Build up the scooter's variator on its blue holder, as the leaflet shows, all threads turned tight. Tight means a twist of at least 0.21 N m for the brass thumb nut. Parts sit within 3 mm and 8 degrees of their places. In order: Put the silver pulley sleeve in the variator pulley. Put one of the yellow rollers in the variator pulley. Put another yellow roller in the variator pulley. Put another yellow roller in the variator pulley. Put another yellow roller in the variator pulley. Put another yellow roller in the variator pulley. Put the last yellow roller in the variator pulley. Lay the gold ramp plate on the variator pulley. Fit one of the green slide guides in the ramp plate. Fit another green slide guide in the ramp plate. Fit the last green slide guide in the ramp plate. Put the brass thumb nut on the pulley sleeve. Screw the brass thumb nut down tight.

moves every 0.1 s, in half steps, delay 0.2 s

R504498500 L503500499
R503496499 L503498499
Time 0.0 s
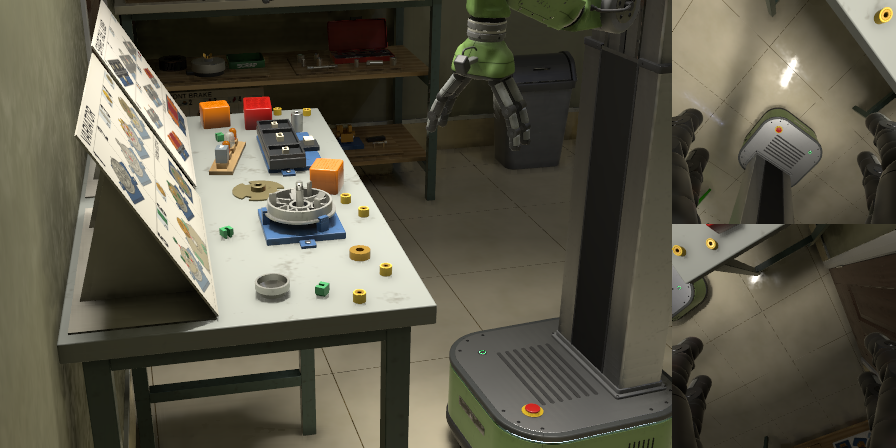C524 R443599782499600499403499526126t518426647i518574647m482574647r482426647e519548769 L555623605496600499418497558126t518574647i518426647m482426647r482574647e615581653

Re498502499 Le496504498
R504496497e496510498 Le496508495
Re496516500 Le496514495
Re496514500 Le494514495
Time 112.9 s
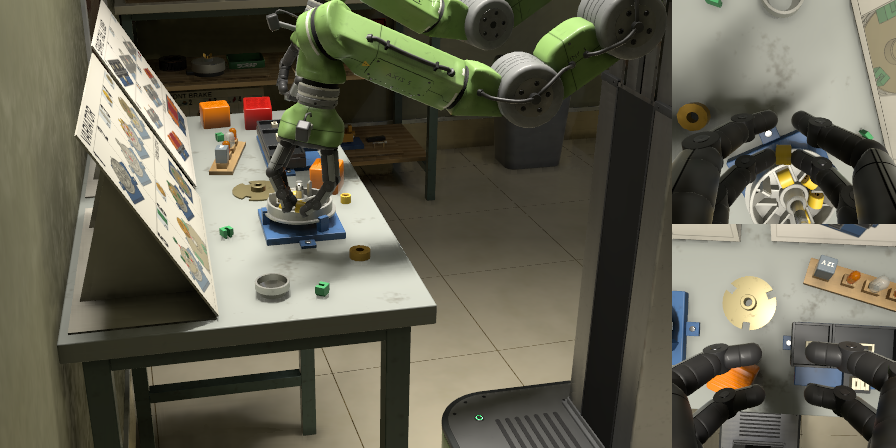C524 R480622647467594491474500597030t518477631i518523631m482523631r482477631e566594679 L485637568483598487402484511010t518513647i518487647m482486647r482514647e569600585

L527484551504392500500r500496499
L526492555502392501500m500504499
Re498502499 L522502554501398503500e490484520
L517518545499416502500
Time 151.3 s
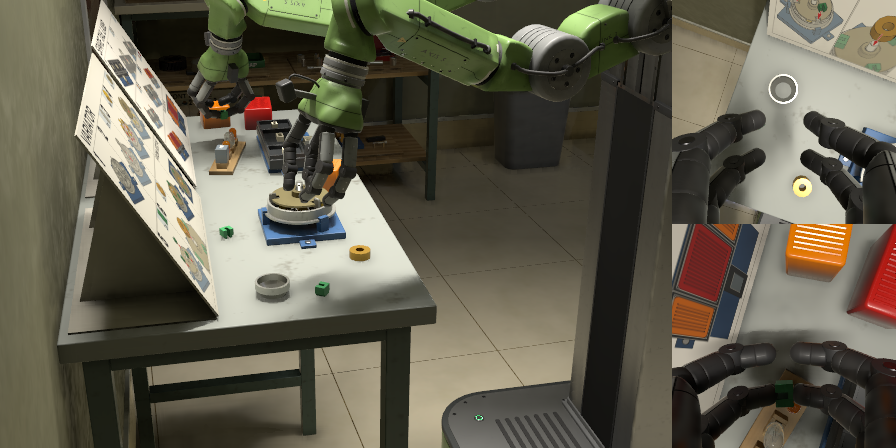C524 R441639692482594530587501549009t518487631i518512631m482513631r482487631e529588681 L489621541470594483451500587030t518523647i518477647m482476647r482523647e575589578

R548508386501488498500
R548518386500488500500
R548526386498486499500r500504498
R549530388498486499500
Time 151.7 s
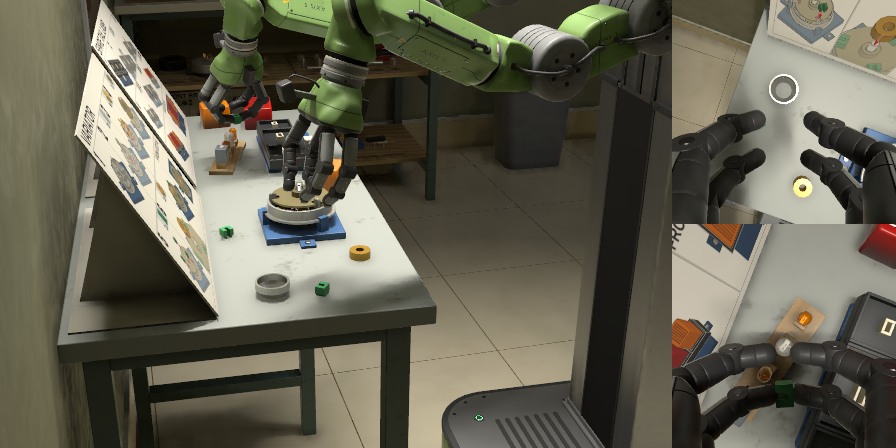C524 R450637670481594528583500556009t518487631i518512631m482513631r482487631e536590673 L489622540470594484451500587030t518523647i518477647m482476647r482523647e575589578

R547536389500486500500m500496498
R545540393500488500500
R542540402500488500500
R537536416498488499500
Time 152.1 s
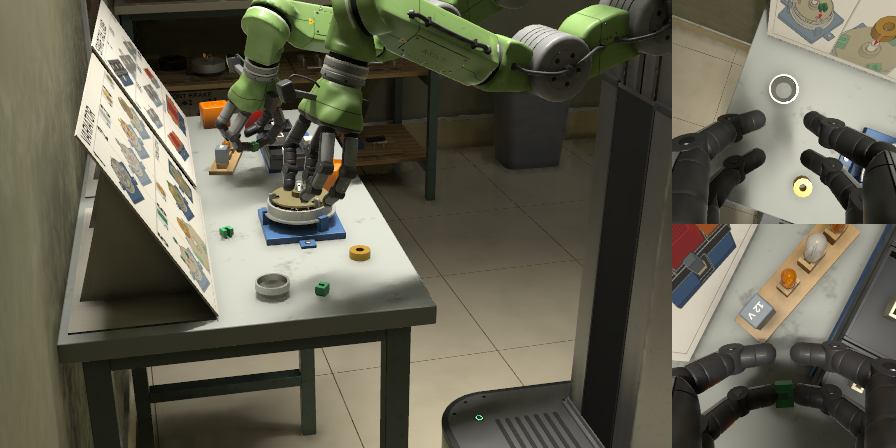C524 R459643646478594526577500564009t518487631i518512631m482513631r482487630e542593664 L489621540470594484451500587030t518523647i518477647m482476647r482523647e575589578

R529534436498492499500
R520528460498494499500m500495498
R511522483
R503512497
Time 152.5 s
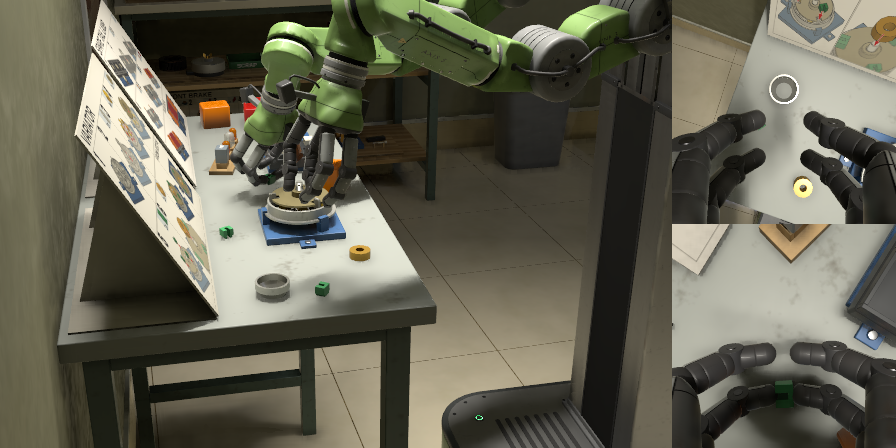C524 R466651628476594525572499569009t518487631i518512631m482513631r482487630e544594657 L489622540470594484451500587030t518523647i518477647m482476647r482523647e575589578

R501504503
Rr500505499
hold
hold
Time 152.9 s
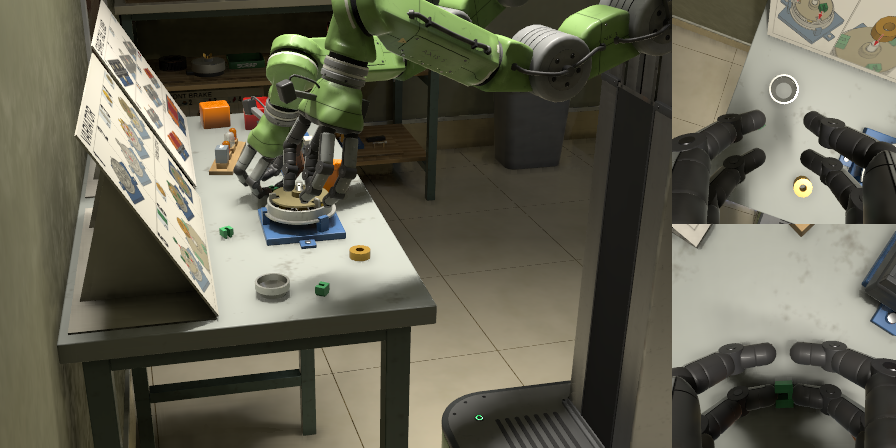C524 R467655625476594525571500570009t518487631i518512631m482513631r482487630e544595656 L489622540470594484451500587030t518523647i518477647m482476647r482523647e575589578

Rr500505498
hold
R500498504
Rr500505497
hold
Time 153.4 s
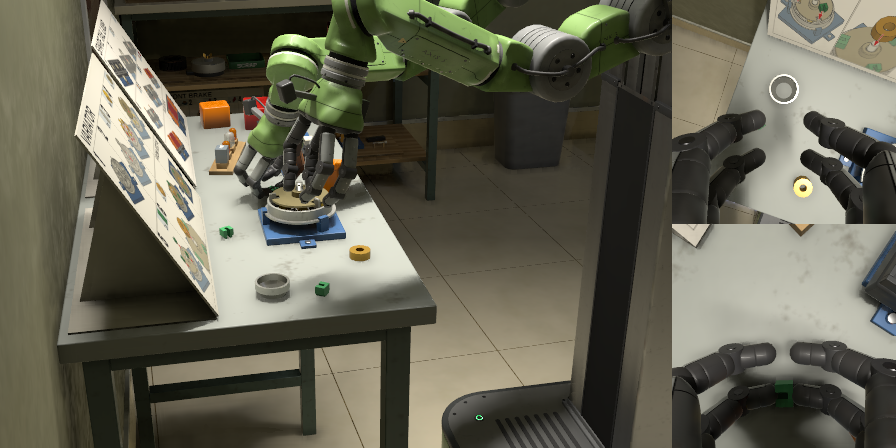C524 R467655625476594524571500570009t518487631i518512631m482513631r482487631e544595656 L489622540470594484451500587030t518523647i518477647m482476647r482523647e575589578

hold
Rt500497500i500503500m500498498r500502497
Rt500493500i500508500m500504498r500496498
Ri500507500m500505498r500495498
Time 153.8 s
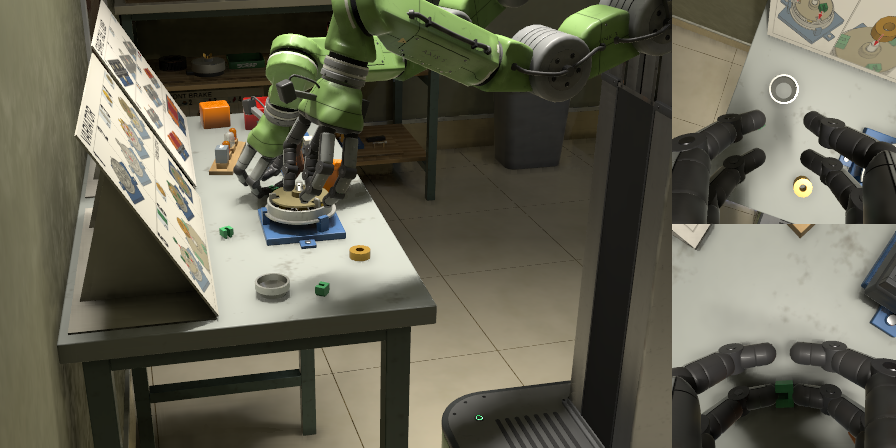C524 R467655626476594524571500570009t518487631i518512631m482513631r482487631e544595656 L489622540470594484451500587030t518523647i518477647m482476647r482523647e575589578

Rm500506499r500494499
Rm500504501r500495501
hold
Rr500499502
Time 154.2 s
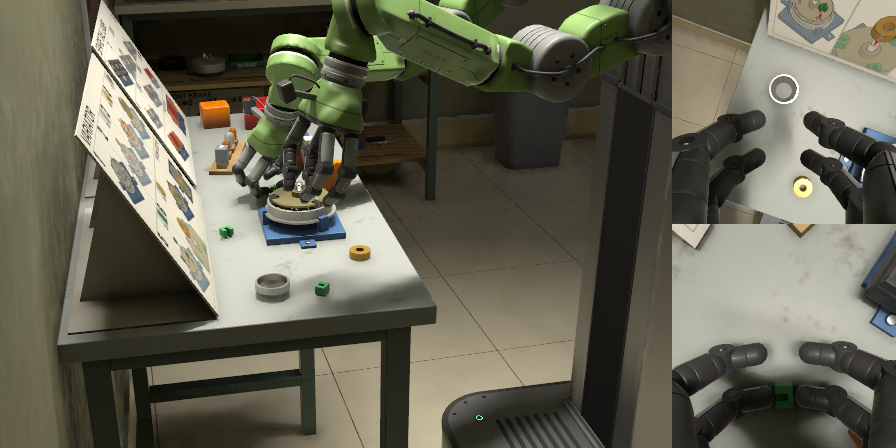C524 R467655626476594524571500570022t518481631i518519631m482517629r482483629e544595656 L489622540470594484451500587030t518523647i518477647m482476647r482523647e575589578

Rm500501501
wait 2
R501492503
R501482503500498500500
R499472502499486497500
R498468499498468495500t500498500i500502500m500502500r500498500
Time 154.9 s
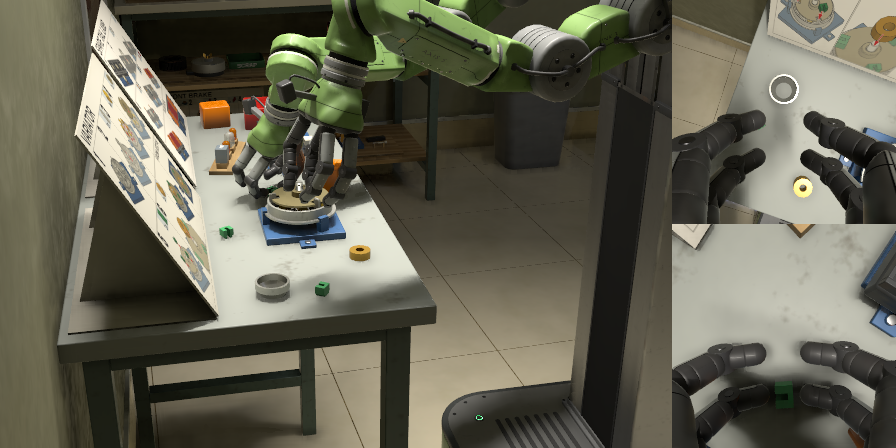C524 R467654626476594524571500570024t518480631i518520631m482520630r482480631e544595656 L489622540470594484451500587030t518523647i518477647m482476647r482523647e575589578

R498474495497444490500
R497482492497424486500
R497488490496408488500
R498490489495400492500
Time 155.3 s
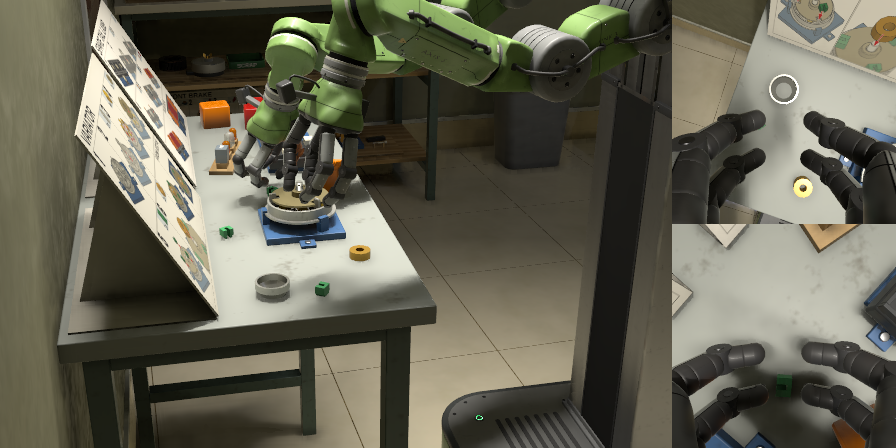C524 R466649625475595518554498584026t518479631i518521631m482521631r482479631e545595658 L489622540470594484451499587030t518523647i518477647m482476647r482523647e575589578

R503494486495400496500
R503494486494402500500
R508498486493404506500
R509500488493410508500
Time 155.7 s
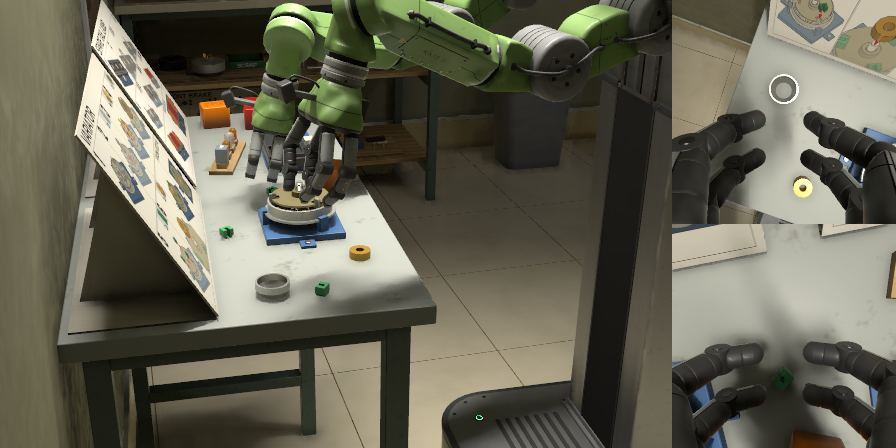C524 R466647621476597498489499599027t518478631i518522631m482522631r482478631e546595663 L489622540470594484451500587030t518523647i518477647m482476647r482523647e575589578

R509502493495432509500
R505500498495456507500
R503502499499478504500
R502500501
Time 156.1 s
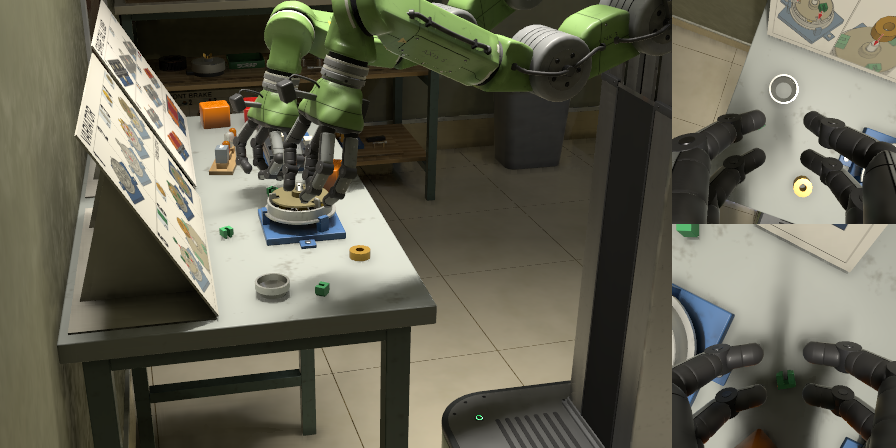C524 R467647618478596480434500575027t518478631i518522631m482522631r482478631e548597667 L489622540470594484451500587030t518523647i518477647m482476647r482523647e575589578

hold
hold
R501504503
R501514503
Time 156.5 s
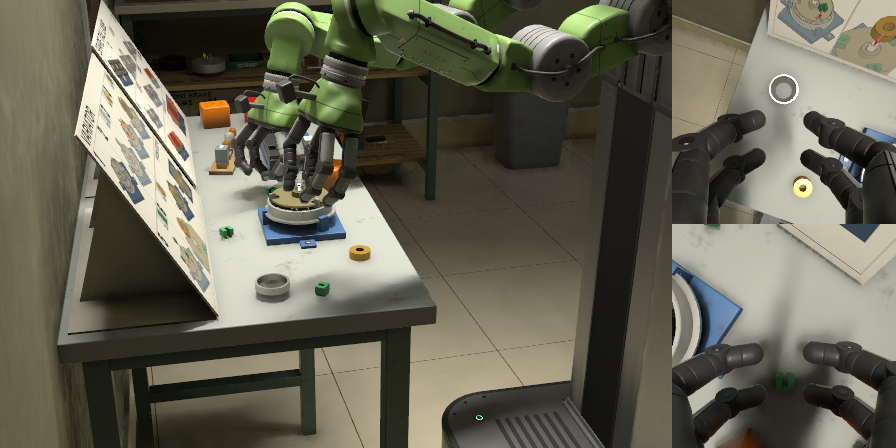C524 R467648618479595478427500568027t518478631i518522631m482522631r482478631e549597667 L489622540470594484451500587030t518523647i518477647m482476647r482523647e575589578

R501526503
R503532503
R501526503
R501518503
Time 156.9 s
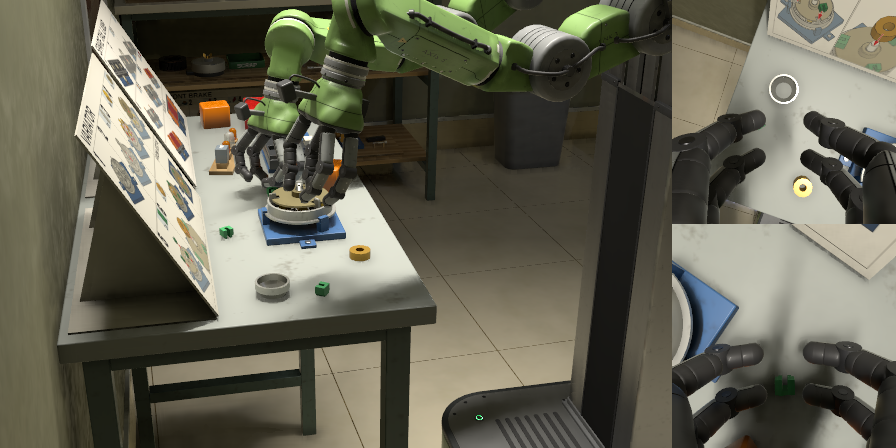C524 R467652618479595478427500568027t518478631i518522631m482522631r482478631e549598667 L489622540470594484451500587030t518523647i518477647m482476647r482523647e575589578

R502508501
hold
hold
Rt500504500i500497500m500497500r500503500
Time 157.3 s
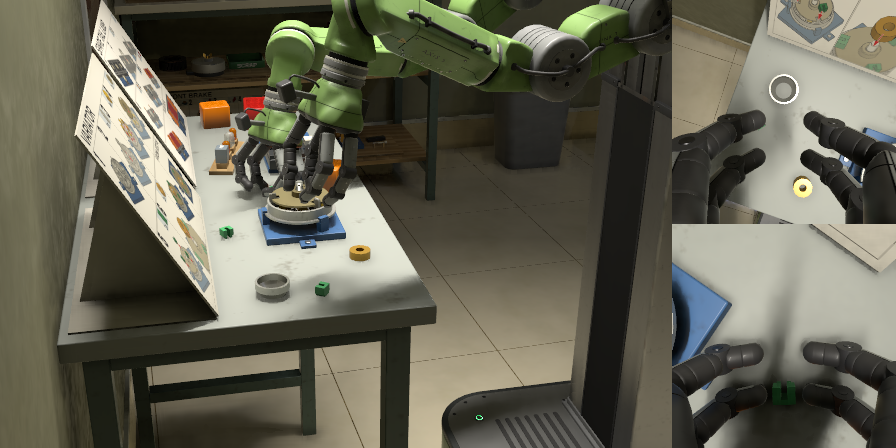C524 R467655618479595478427500568027t518478631i518522631m482522631r482478631e549599668 L489622540470594484451500587030t518523647i518477647m482476647r482523647e575589578

Rt500506500i500495500m500495500r500505500
Ri500495500m500495500r500505500
Rt500503500i500495500m500495500r500505500
Rt500499500i500499500m500499500r500501500
Rt500502498i500494497m500494497r500506497
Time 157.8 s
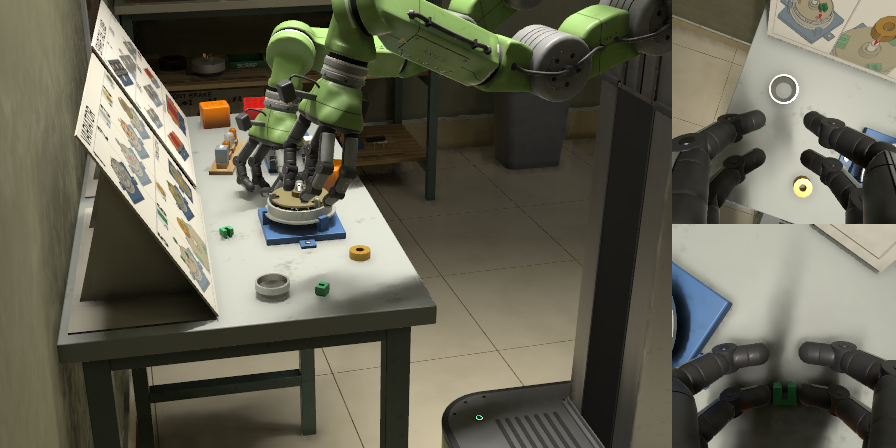C524 R467655618479595478427500568018t518483631i518518631m482518631r482482631e549599668 L489622540470594484451500587030t518523647i518477647m482476647r482523647e575589578

Rt500507496i500487493m500487493r500513493
Rt500510493i500483489m500482489r500518488
Rt500507496i500489493m500485491r500515491
Rt500496504i500509506m500500501r500500501
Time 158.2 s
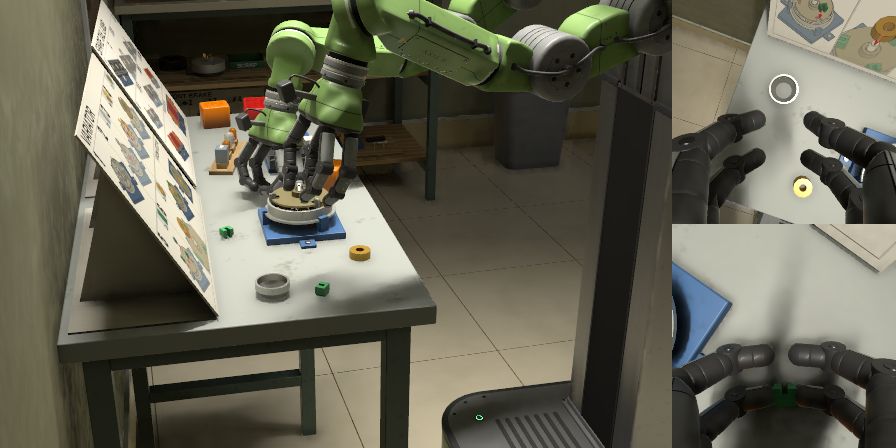C524 R467655618479595478427500568004t518488628i518508627m482515629r482485630e549599668 L489622540470594484451500587030t518523647i518477647m482476647r482523647e575589578

Rt500495505m500500502
R501490503t500495504
R501482503r500501500
R502484501
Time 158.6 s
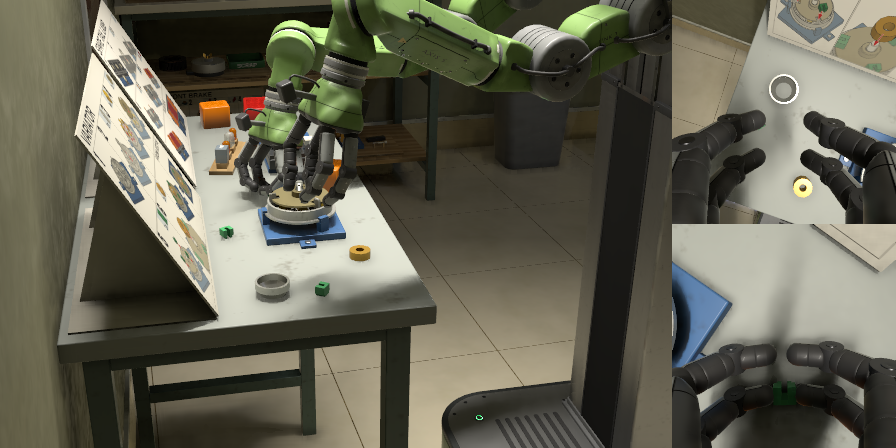C524 R467655618479595478427500568009t518487630i518512630m482516631r482484631e549599668 L489622540470594484451500587030t518523647i518477647m482476647r482523647e575589578

Rm500498499r500502500
Rm500497499
hold
hold
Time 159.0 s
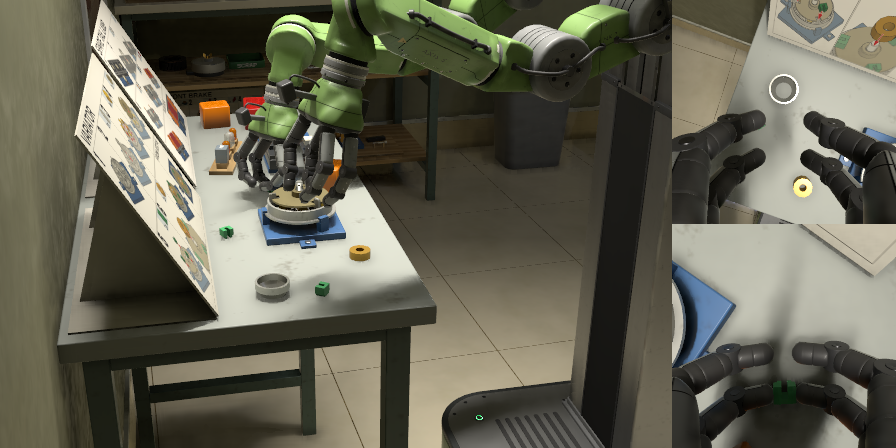C524 R467653618479595478427500568012t518485631i518514631m482516632r482484631e549599668 L489622540470594484451500587030t518523647i518477647m482476647r482523647e575589578

R500496500m500497499r500503499
R501488492500506500500
R502474477500516500500m500497498r500503498
R505454448501532498500
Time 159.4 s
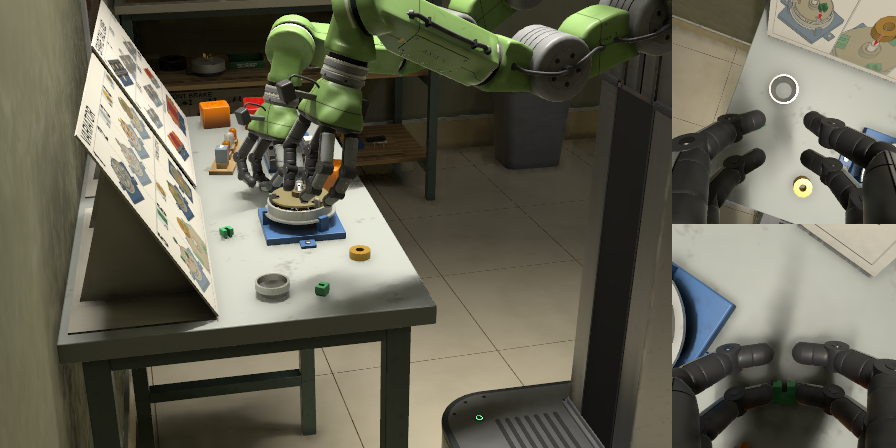C524 R467653618479595478427500569012t518485631i518514631m482515631r482484632e549598668 L489622540470594484451500587030t518523647i518477647m482476647r482523647e575589578

R507438421501546498500r500504498
R507436404500554500500m500497498
R508444400500554500500r500504498
R511462406499550502500m500496498
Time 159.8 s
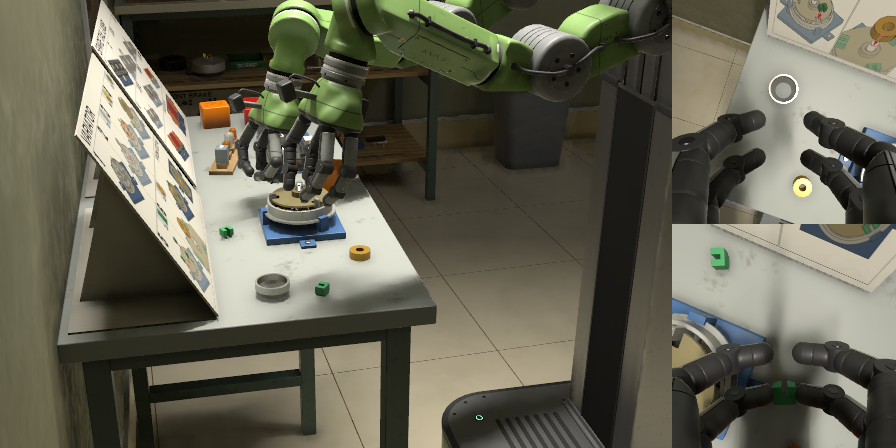C524 R467643606475595484447500585012t518485631i518514631m482515631r482485631e547595661 L489621540470594483451500587030t518523647i518477647m482476647r482523647e575589578

R509482420499544502500
R507502449499530502500r500504498
R502508477499514502500
R503510497
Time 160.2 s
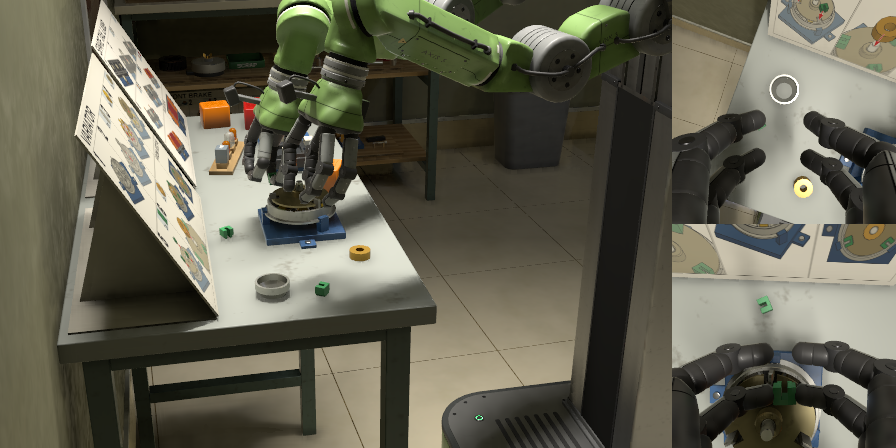C524 R469637587470595494478500598012t518485631i518514631m482515631r482485631e543586646 L489622540470594484451500587030t518523647i518477647m482476647r482523647e575589578

R504502501497500501500
R503498503r500505498
hold
Rm500495499
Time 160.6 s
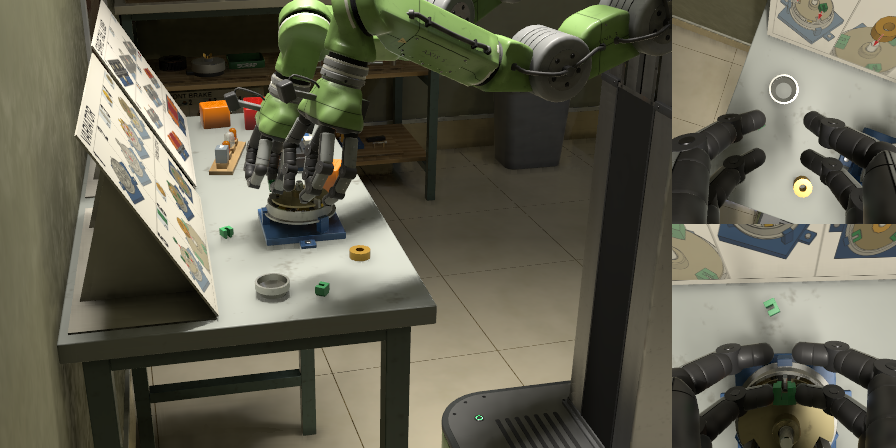C524 R469639586470595494481500598012t518485631i518514631m482515631r482485631e543584644 L489622540470594484451500587030t518523647i518477647m482476647r482523647e575589578

hold
R501502503501500498500m500495498
R503504503500500496500
R502506505500500496500
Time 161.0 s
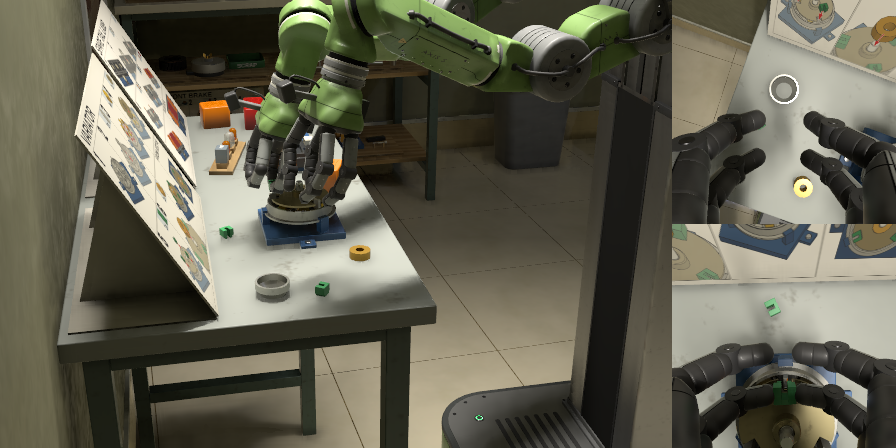C524 R469638586470595494481500598012t518485631i518514631m482515631r482485631e543585644 L489622540470594484451499587030t518523647i518477647m482476647r482523647e575589578

R502510505
R501510503
R502508501
R502506501
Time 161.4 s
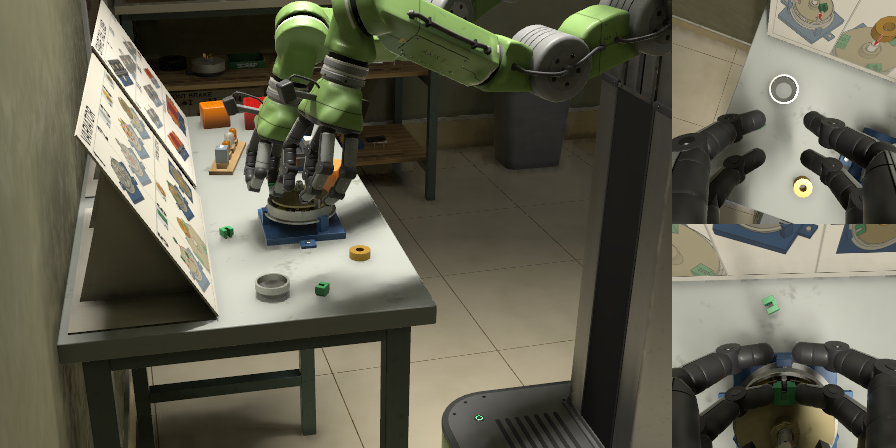C524 R469641586472596494481500598012t518485631i518514631m482515631r482485631e542584644 L489622540470594484451500587030t518523647i518477647m482476647r482523647e575589578

R501506503m500495497r500505497
hold
hold
Rt500499500i500501500
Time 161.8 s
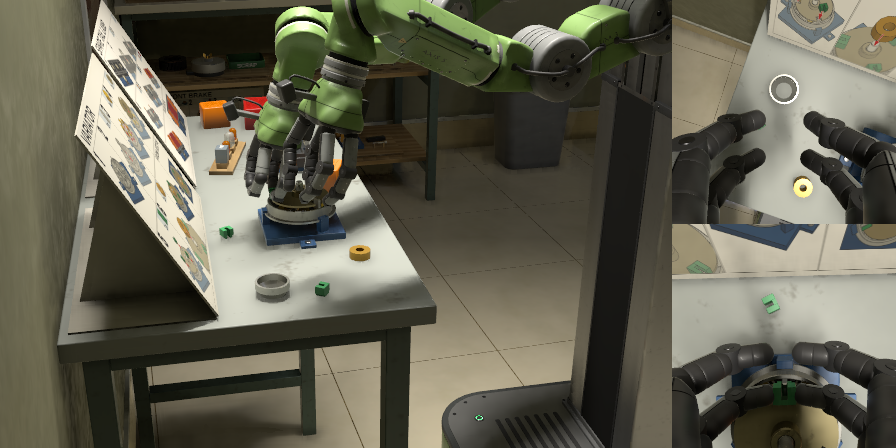C524 R469642586472596494481500598012t518485631i518514631m482515631r482485631e542585644 L489622540470594484451499587030t518523647i518477647m482476647r482523647e575589578

Rt500494500i500507500m500501498r500499498
Rm500502498r500498498
Ri500505500m500503499r500497499
Rm500503500r500497500
Rm500503501r500497501
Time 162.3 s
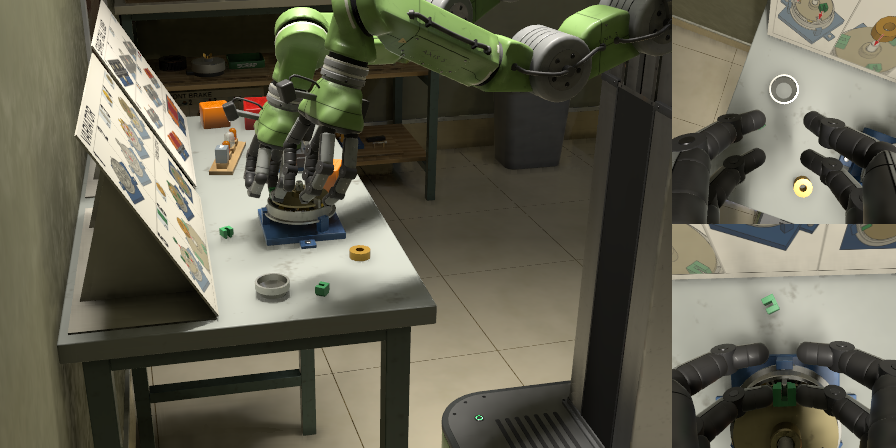C524 R469642586472596494481500598022t518481631i518519631m482516629r482484629e542585644 L489622540470594484451500587030t518523647i518477647m482476647r482523647e575589578

Rr500497502
Rm500502501
Rr500499501
Rm500501501
hold
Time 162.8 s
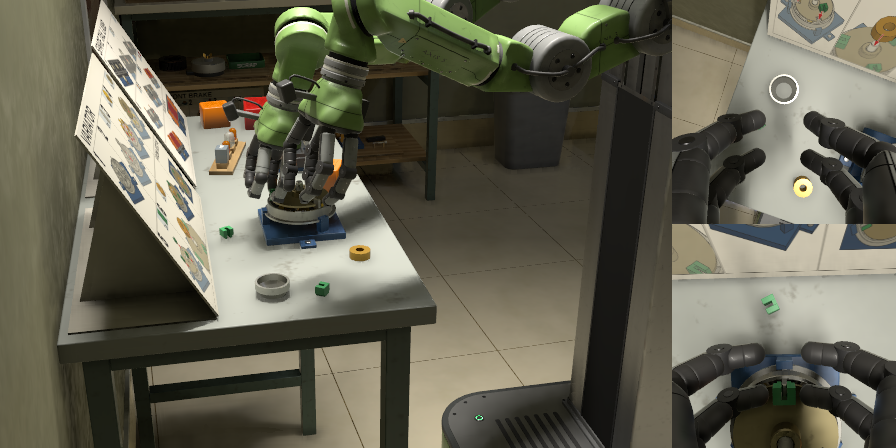C524 R469642586472596494481500598025t518479631i518520631m482520630r482480631e542585644 L489622540470594484451500587030t518523647i518477647m482476647r482523647e575589578

Lt500499500m500502500r500499500
R501492503 L495502509503492499500i500501500
R503482503 L482506519507478498500
R504468517500498500500 L465516536516454498500
R508456541 L448528553525428497500
R511456573499498502500t500498500i500503500m500502500r500497500 L434536567529410496500
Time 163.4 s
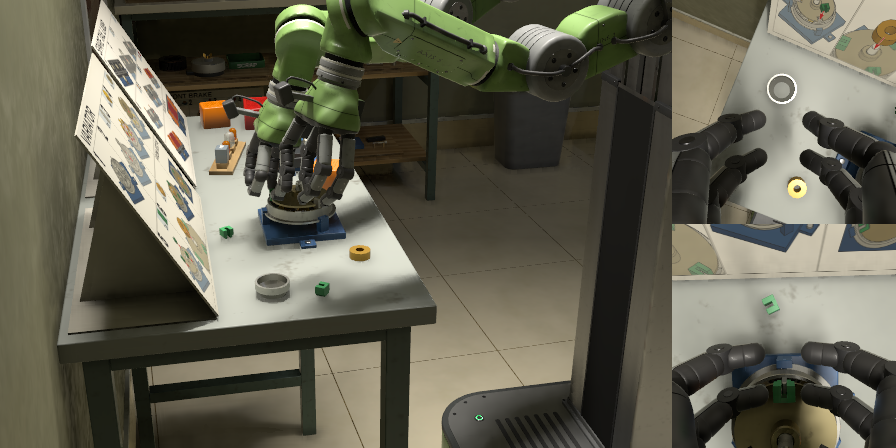C524 R469641586472596494481500598025t518479631i518520631m482521631r482480631e542584644 L488622542472595484445498583028t518522647i518478647m482478647r482522647e573588578

R515462600499498502500 L430542576527400496500
R519470617501496503500t500498500i500502500m500502500r500498500 L434544577524400494500
R521474624501496503500 L439544575520402493500
R522478626501496503500 L442544574518404492500
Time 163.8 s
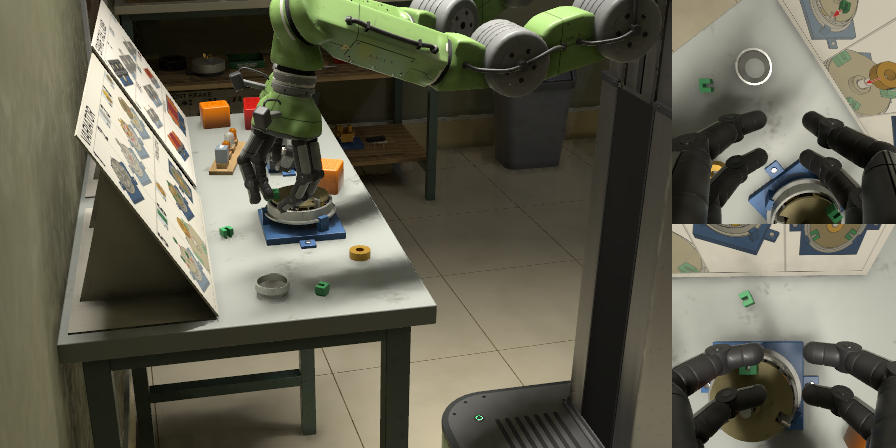C524 R471633598471595493479501598028t518478631i518522631m482522631r482478631e547589653 L475630554484598489408489537028t518522647i518478647m482478647r482522647e559586579

R522480626 L441548576516404491500
R520482626502496501500 L451542567512418492500
R520486627501496503500 L464532550507438494500
R519490608 L481516527503464499500
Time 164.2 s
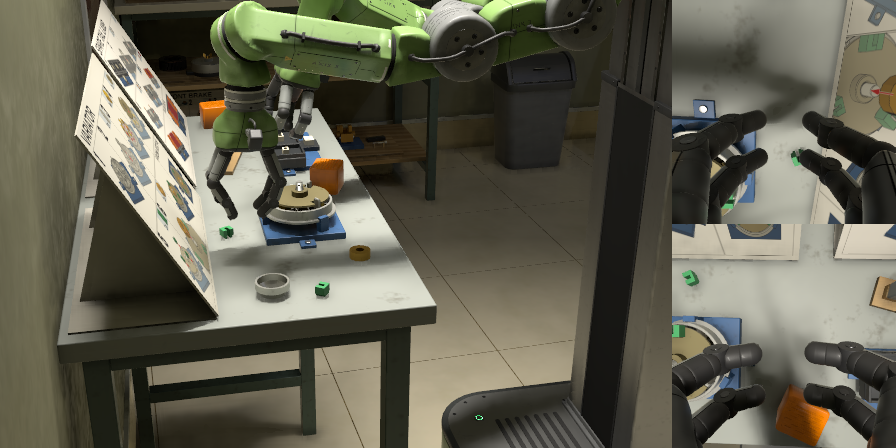C524 R475628623468594491477501597030t518477631i518523631m482523631r482477631e556595668 L463640569497600495405496469028t518522647i518478647m482478647r482522647e541581582

R517494577502498501500 L496506511
R511496543
hold
L501498498
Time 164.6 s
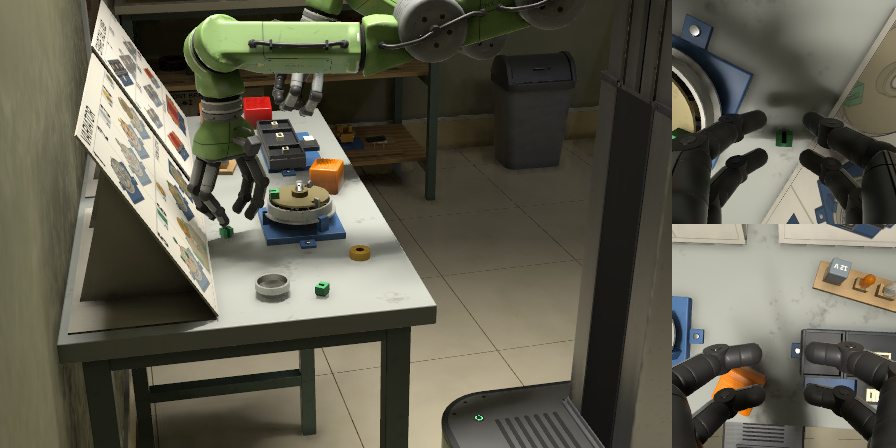C524 R478625645467594490474501597030t518477631i518523631m482523631r482477631e564598678 L458645577502600497419500442028t518522647i518478647m482478647r482522647e534575584

R500502500
hold
L504502501
L504508500
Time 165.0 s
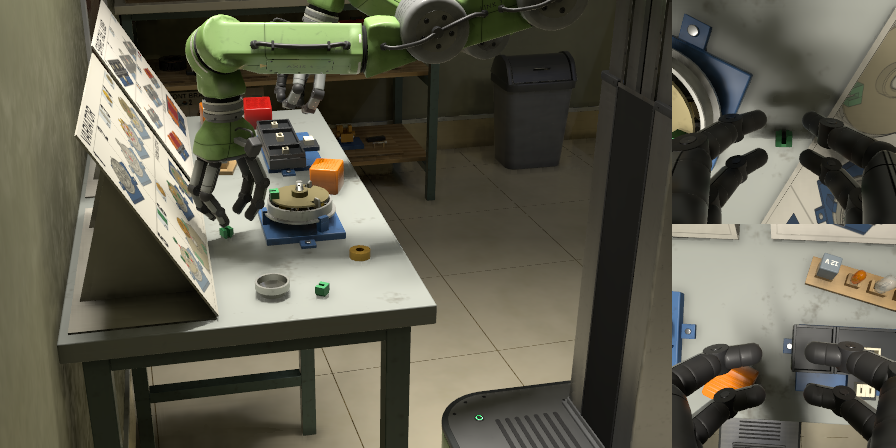C524 R479625647467594491474501597030t518477631i518523631m482523631r482477631e565598679 L458645576501600498419500442028t518522647i518478647m482478647r482522647e534576584

L504520500
L503530499
L503532499
L503524499
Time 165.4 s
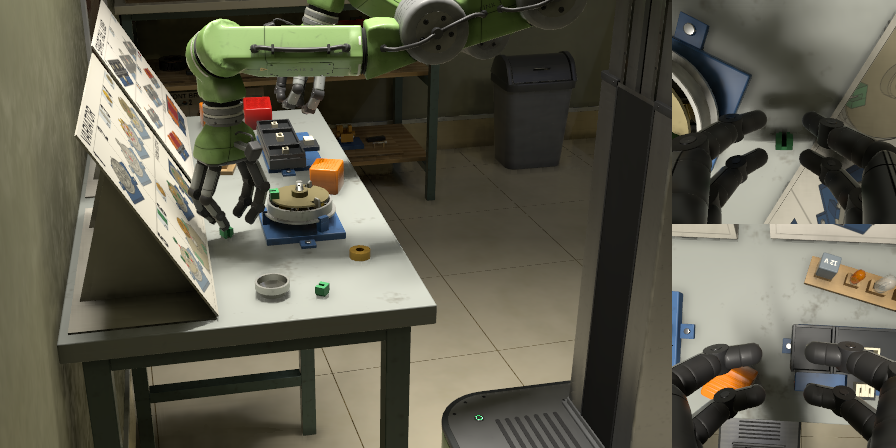C524 R479625647467594491474500597030t518477631i518523631m482523631r482477631e565598679 L458647576501600497418500442028t518522647i518478647m482478647r482522647e534576584

L503512499
L502502501
hold
Lt500499500m500502500r500499500
